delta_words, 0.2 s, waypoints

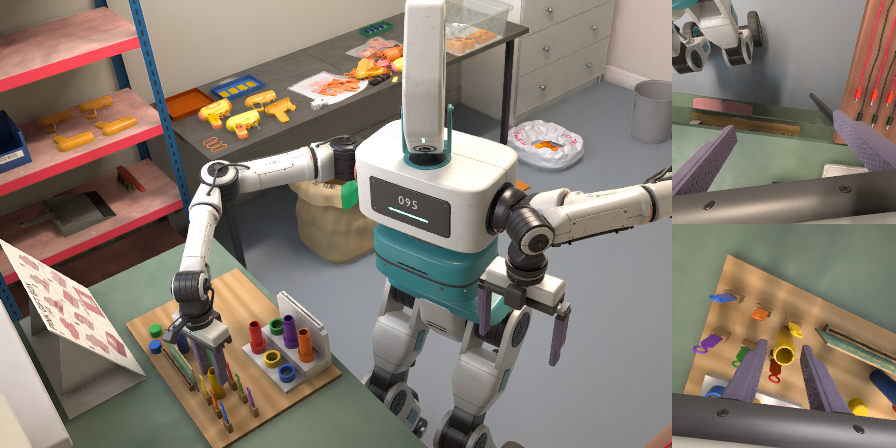R -376 1173 1054, 0 100 0, -79 0 62, 44. L 254 975 907, 0 100 0, 79 0 -61, 128. Base. Camera 1259, -5 60 80, 100 9 0

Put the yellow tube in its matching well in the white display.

R down 6 tipleft 1 close 21 L right 0 B500500500
